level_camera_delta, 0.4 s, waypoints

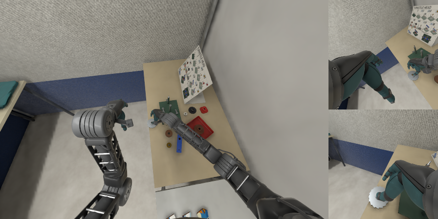R -90 759 310, -46 88 -11, -23 0 97, 27, tips 15 18 124, 15 76 125, 6 44 74, -10 40 66. L -182 467 203, 0 100 0, 15 0 -99, 96, tips 15 12 123, 21 -106 124, 4 -106 125, -13 -107 122. Base. Head -9 63. Camera 846, 0 89 46, 100 0 0

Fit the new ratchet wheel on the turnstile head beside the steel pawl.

R502549499500500500499t500500500i500500500m500500500r500500500 L500500500500500500500 B500500500 E500500
